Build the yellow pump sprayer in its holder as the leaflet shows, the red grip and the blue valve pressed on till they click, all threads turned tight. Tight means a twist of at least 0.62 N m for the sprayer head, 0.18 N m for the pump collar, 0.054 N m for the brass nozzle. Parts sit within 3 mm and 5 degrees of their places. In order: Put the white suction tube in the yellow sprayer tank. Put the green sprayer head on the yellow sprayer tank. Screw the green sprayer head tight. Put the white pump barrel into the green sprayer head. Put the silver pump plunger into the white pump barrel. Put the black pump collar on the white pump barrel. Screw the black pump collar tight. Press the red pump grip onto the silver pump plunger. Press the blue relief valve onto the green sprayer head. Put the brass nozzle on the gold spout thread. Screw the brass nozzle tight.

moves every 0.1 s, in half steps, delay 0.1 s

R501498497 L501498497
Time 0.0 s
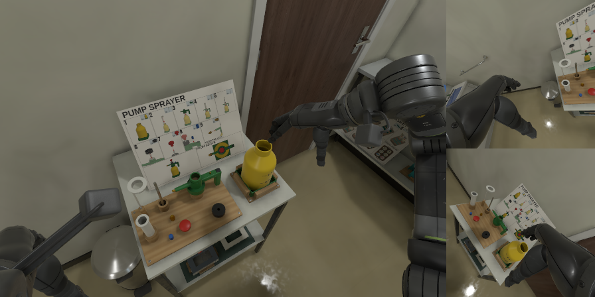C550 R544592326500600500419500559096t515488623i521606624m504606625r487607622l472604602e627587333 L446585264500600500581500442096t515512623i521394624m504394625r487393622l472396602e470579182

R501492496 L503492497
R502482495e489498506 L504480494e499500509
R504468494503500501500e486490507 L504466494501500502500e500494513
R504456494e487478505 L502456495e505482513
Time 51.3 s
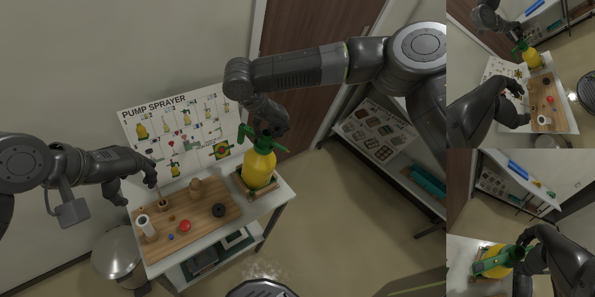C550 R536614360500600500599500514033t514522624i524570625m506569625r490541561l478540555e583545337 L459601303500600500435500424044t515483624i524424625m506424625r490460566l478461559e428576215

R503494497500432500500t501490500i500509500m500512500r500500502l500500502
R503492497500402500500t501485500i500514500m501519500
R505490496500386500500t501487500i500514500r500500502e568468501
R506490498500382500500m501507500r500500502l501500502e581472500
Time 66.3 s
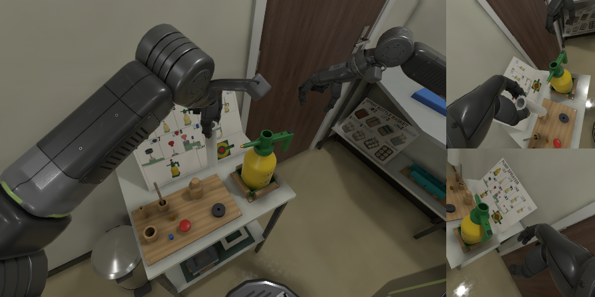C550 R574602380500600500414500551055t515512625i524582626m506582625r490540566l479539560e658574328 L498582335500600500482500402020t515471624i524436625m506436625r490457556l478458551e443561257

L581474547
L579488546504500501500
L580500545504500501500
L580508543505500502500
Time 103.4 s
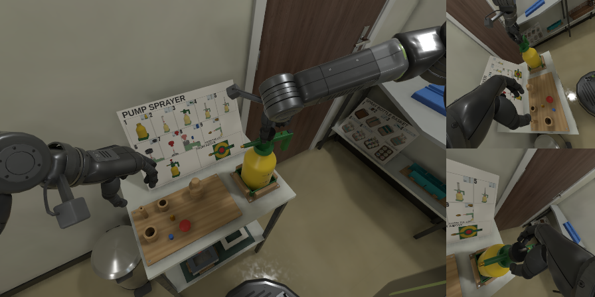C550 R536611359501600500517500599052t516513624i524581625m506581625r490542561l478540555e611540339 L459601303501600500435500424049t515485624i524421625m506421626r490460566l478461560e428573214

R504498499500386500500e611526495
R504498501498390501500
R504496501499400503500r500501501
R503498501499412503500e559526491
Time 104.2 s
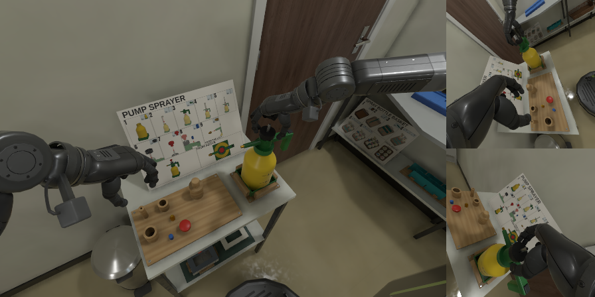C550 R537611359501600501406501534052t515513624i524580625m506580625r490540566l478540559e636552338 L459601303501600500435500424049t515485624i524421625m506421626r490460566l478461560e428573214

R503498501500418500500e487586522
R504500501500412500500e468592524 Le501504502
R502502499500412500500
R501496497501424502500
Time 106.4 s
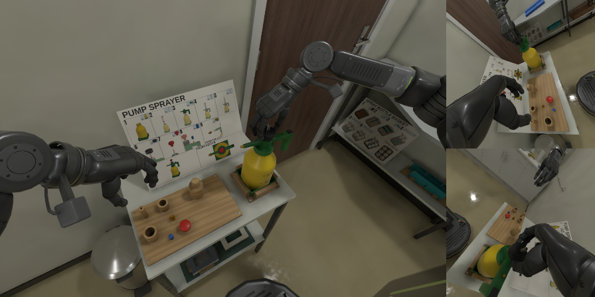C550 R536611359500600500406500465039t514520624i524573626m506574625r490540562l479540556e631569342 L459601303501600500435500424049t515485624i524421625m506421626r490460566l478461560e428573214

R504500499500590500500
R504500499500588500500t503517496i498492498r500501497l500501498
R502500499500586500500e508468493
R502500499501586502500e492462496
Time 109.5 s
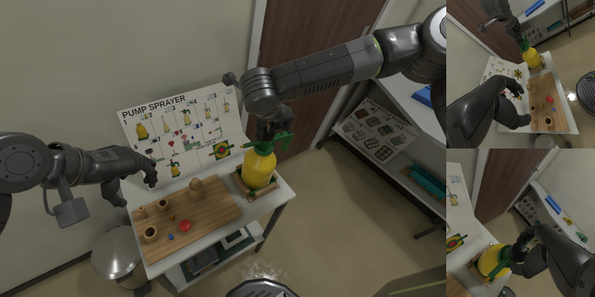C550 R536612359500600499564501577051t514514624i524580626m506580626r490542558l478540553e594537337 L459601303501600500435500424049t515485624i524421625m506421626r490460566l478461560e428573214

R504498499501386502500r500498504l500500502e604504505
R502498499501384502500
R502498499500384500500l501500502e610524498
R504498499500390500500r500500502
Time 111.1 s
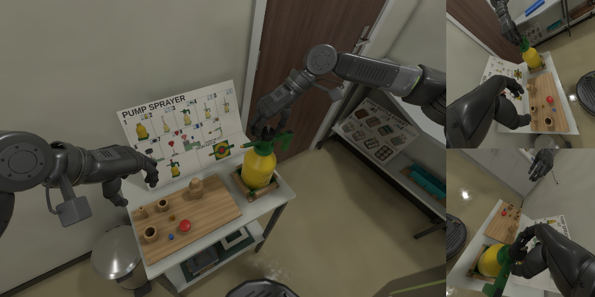C550 R537612359500600500411500454053t515513624i524580626m506581626r490540566l479539560e627569344 L459601303501600500435500424049t515485624i524421625m506421626r490460566l478461560e428573214

hold
hold
hold
Rt500501500i500499500m500498500
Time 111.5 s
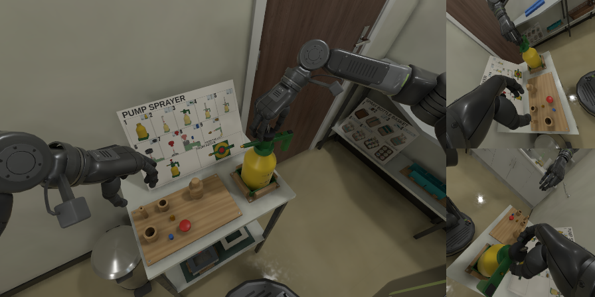C550 R537612359500600500416500446053t515513624i524580626m506581626r490540566l479539560e626569344 L459601303501600500435500424049t515485624i524421625m506421626r490460566l478461560e428573214

Rt500505500i500495500m500495500
Rm500495500
Rt500505500i500494500m500495500
Rt500504500i500494500m500495500
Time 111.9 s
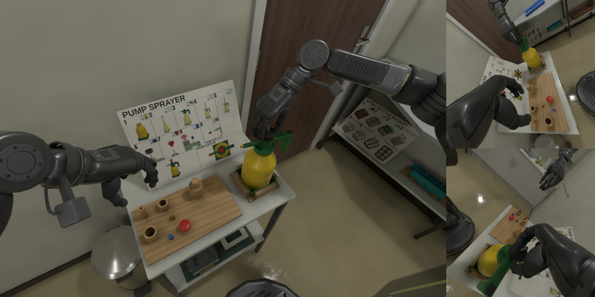C550 R537612359500600500416500446044t515517624i524576626m506576626r490540566l479539560e625569344 L459601303501600500435500424049t515485624i524421625m506421626r490460566l478461560e428573214

Rt500504500i500497500m500494500
Ri499498499m500498499
Rt500511498i499495499m500496498r500500497l500500498
Rt501517496i499492498m500493497
R502498499500516500500t501517496i499491498r500500497l501500497
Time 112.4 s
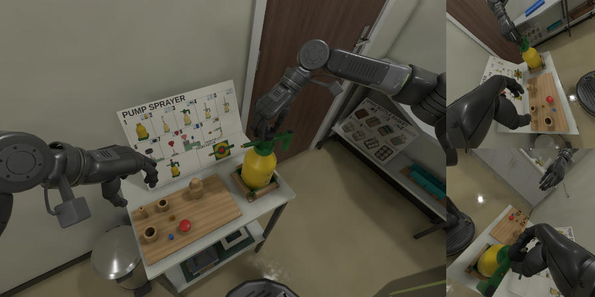C550 R537612359500600500416500446040t515519624i524574625m506574625r490540565l479539559e625569344 L459601303501600500435500424049t515485624i524421625m506421626r490460566l478461560e428573214

R502498499500540500500t501517496i499490498m500491497r500500497l501501497
R502498499500564500500t501517497r500500497
R504498499500578500500r500500497l500500498e549468482 Le500502500
R504498499503586501500r500500497l500500498
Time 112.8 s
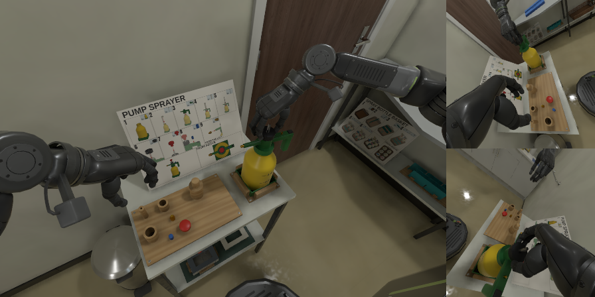C550 R537612359501600500403500477039t515520624i524573625m506574625r490540561l479540555e633566341 L459601303501600500435500424049t515485624i524421625m506421626r490460566l478461560e428573214

R501498497501586502500
R501498497500586500500m499491498r500501497l500501498
R499498498500584500500e494462496
R501498497500584500500
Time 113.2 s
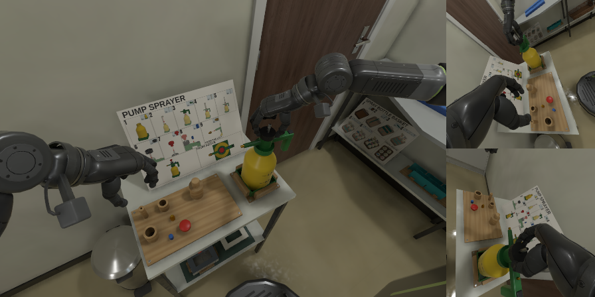C550 R537612359501600500407501537039t514520624i524573625m506574625r490541558l479540553e637559339 L459601303501600500435500424049t515485624i524421625m506421626r490460566l478461560e428573214

R501498497500584500500t503517497m500491498r499501499l500501499
R501500497500590500500e451474512
R499500498500604500500
R499500498500614500500r500502499l500501499e399472516
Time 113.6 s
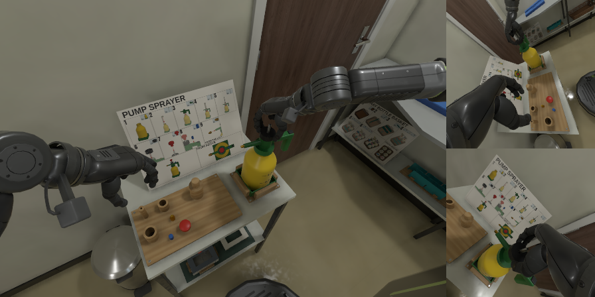C550 R537612359500600500447500585039t515520624i524573625m506573625r490542557l478541552e627553341 L459601303501600500435500424049t515485624i524421625m506421626r490460566l478461560e428573214

R499500498500618500500
R502498499499618498500e388486507
R501500497499620498500e387486499
R501500497499616498500e389458481
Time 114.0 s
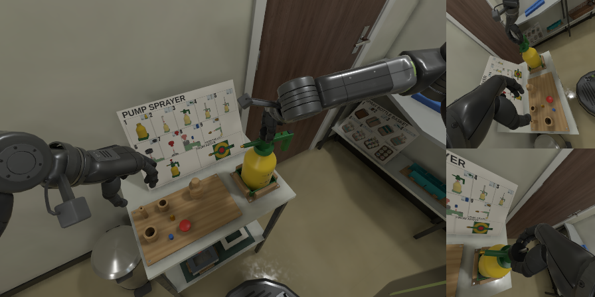C550 R536612359499600500518500598039t515519624i524573625m506573625r490543556l478542551e610550343 L459601303501600500435500424049t515485624i524421625m506421626r490460566l478461560e428573214

R501500497499618498500e392442467
R501498497499604498500e412456468
R501498497500582500500e437484480
R502500499498554501500e464494488
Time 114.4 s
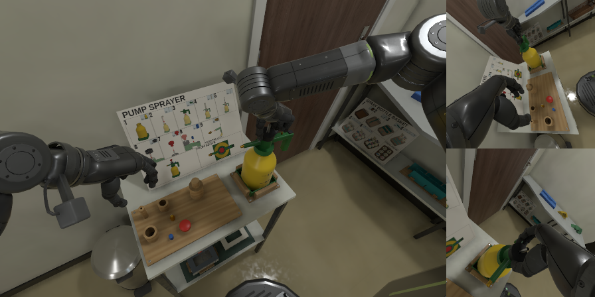C550 R536612359500600500583500555039t515519624i524573625m506573625r490543556l478542551e590542338 L459601303501600500435500424049t515485624i524421625m506421626r490460566l478461560e428573214

R504500499498524501500
hold
R501498497500500500500
hold
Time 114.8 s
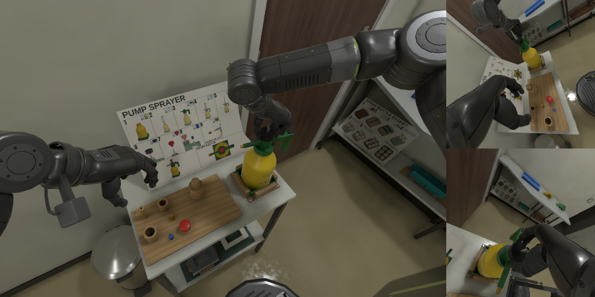C550 R536612359500600500594500534039t515519624i524573625m506573625r490543556l478542551e585541336 L459601303501600500435500424049t515485624i524421625m506421626r490460566l478461560e428573214

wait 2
Rt501509499i499496500m500496499
Rt499500500i500499500m500499500
R502500499500498500500t500499500i500501500m500501500
R502500499500494500500t500498500i500501500m500501500
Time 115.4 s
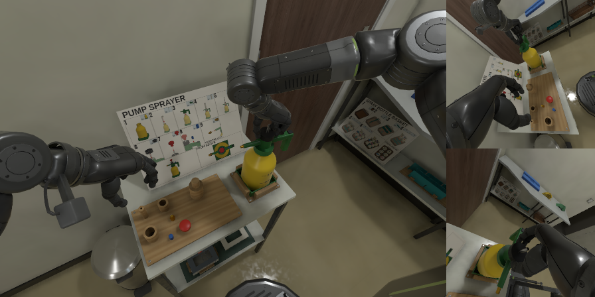C550 R536612359500600500594500534041t515518625i524574626m506574626r490543556l478542551e585541336 L459601303501600500435500424049t515485624i524421625m506421626r490460566l478461560e428573214

R502498499500476500500t500498500i500502500m500502500
R504496499500454500500t500497500i500502500m500502500
R504496499500424500500t500496500i500506500m500506500r500498504l501498502
R504498501501398502500r500499503l500499503e567476503
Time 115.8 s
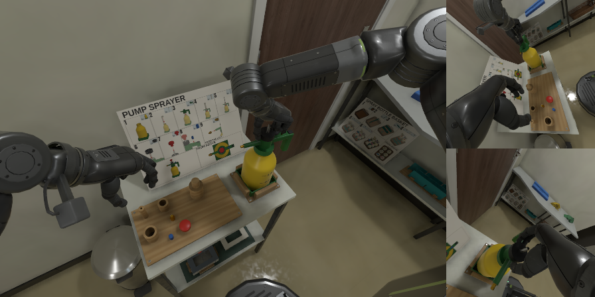C550 R536612359501600500578500562048t515515625i524578626m506578626r490543557l478542551e590539337 L459601303501600500435500424049t515485624i524421625m506421626r490460566l478461560e428573214

R504498499501386502500i500503500m500503500r500498507l501498506
R506496498500384500500r500500504l500499504
R504498499500384500500r500500504e606504504
R504498499500384500500r500500502l500500502
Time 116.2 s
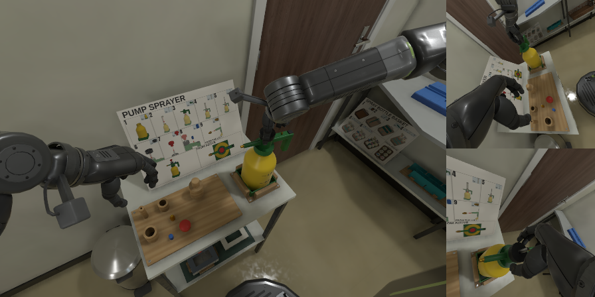C550 R536612359501600500507500600053t515513625i524581626m506581626r490541563l478540557e609537338 L459601303501600500435500424049t515485624i524421625m506421626r490460566l478461560e428573214

R504498499498386501500r500500502e612524497
R504498501499390503500
R504498501501400502500r500499501l501500501e583530493
R504498501501414502500r500499501
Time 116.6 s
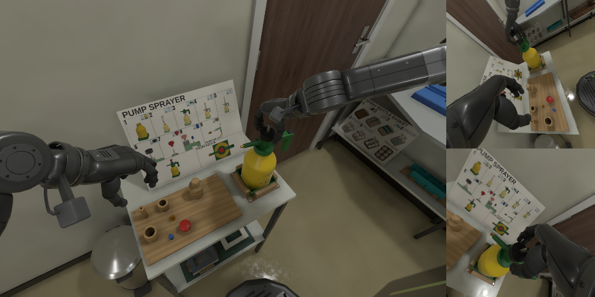C550 R537612358501600500434501575053t515513625i524581626m506581626r490541565l478540558e629542337 L459601303501600500435500424049t515485624i524421625m506421626r490460566l478461560e428573214

R501496502499422503500r500499501
R501498502499426503500l500499501
R501498502499428503500e519556510
R503500501500426500500e511578517
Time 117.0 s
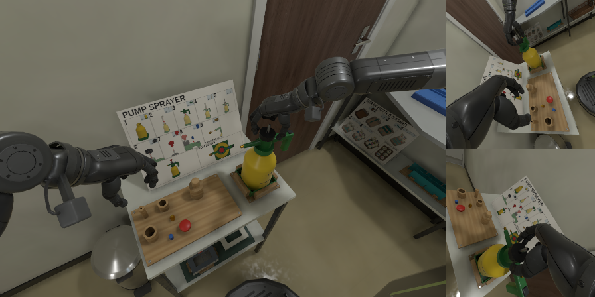C550 R537612359500600501407500536053t515513625i524581626m506581626r490540566l479539559e635547337 L459601303501600500435500424049t515485624i524421625m506421626r490460566l478461560e428573214

R503500501500420500500e497596522
R503498501500414500500e475592524 Le500500500
R504500499500412500500
R501498497500422500500
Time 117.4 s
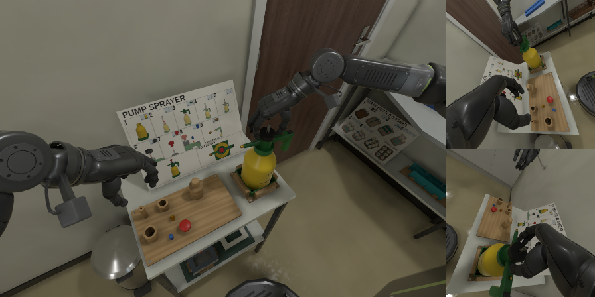C550 R537612359501600500402501478053t515513625i524581626m506581626r490540566l479539560e634564341 L459601303501600500435500424049t515485624i524421625m506421626r490460566l478461560e428573214

R499494498501442502500
R499498498500468500500
hold
hold
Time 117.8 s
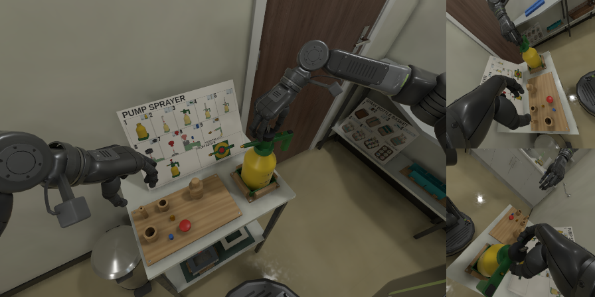C550 R537612359500600500416500446053t515513625i524581626m506581626r490540566l479539560e626569344 L459601303501600500435500424049t515485624i524421625m506421626r490460566l478461560e428574214

hold
Rt500504500i500496500m500495500
Rt500505500i500495500
Rt500505500i500495500m500494500
Rt500504500i500494500m500494500
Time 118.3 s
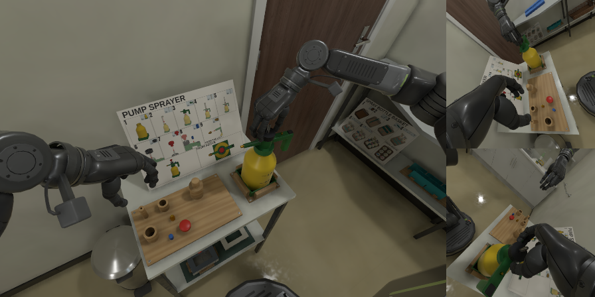C550 R537612359500600500416500446045t515517625i524577626m506577626r490540566l479539560e625569344 L459601303501600500435500424049t515485624i524421625m506421626r490460566l478461560e428574214

Rt500504500i500494500m500494500
Rt500501500i499498500m500498500
R504498499t501512498i499494499m500495498r500500499l500501499
Rt502523494i499489497m500490496r500500497l501500497
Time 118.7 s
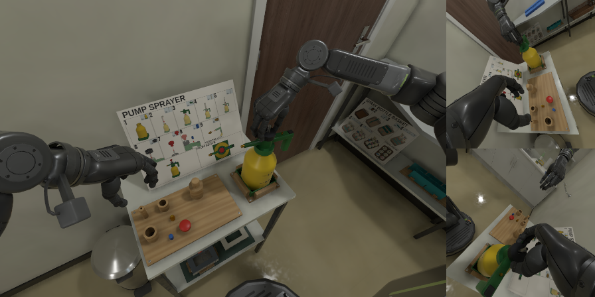C550 R536612359500600500416500446041t515518625i524574626m506573626r490540566l479539560e625569344 L459601303501600500435500424049t515485624i524421625m506421626r490460566l478461560e428574214

R504498499501506502500t502530492i499486497m500487495l501500497
R501498497501526502500t502528492i498486496m500487495r500500497l501501497
R501498497500548500500t503529492i498484496m499485495r500500497l501501497
R504498499500572500500r500500497
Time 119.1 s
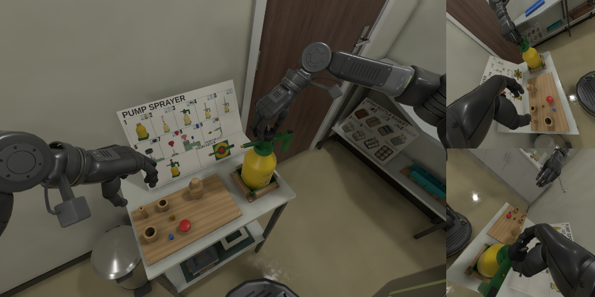C550 R536612359500600500410500456037t514520624i524573625m506572625r490540562l479540556e627569343 L459601303501600500435500424049t515485624i524421625m506421626r490460566l478461560e428574214

R504498499500586500500r500500497l500500498
R504498499500590500500e539468484
R501498497500586500500r500501497l500500498
R501498497501582502500
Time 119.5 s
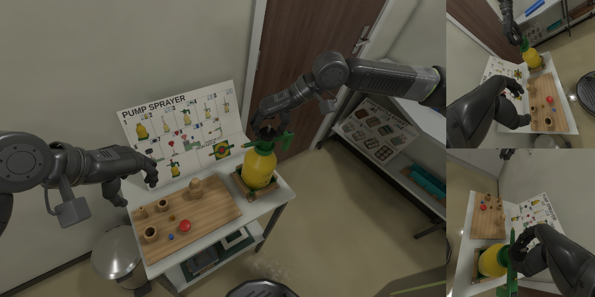C550 R537612359501600500402501522037t514520624i524573625m505572625r490540558l479540553e637563340 L459601303501600500435500424049t515485624i524421625m506421626r490460566l478461560e428573214

R501498497501584502500
R501498497500584500500t504529491r499501499l500501499
R501500496500592500500
R501498497500600500500
